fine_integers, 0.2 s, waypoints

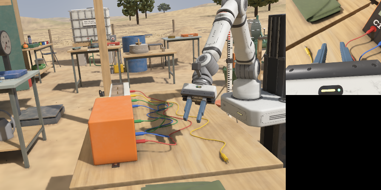R 586 495 114, 52 59 -62, 78 -63 5, 33. Camera 898 1251 431, -19 -94 -27, -97 22 -8
58615,49509,11445,-22986,-11392,-11435,3256

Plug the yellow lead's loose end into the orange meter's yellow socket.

55574,49759,10018,-21467,-12946,-10624,3256
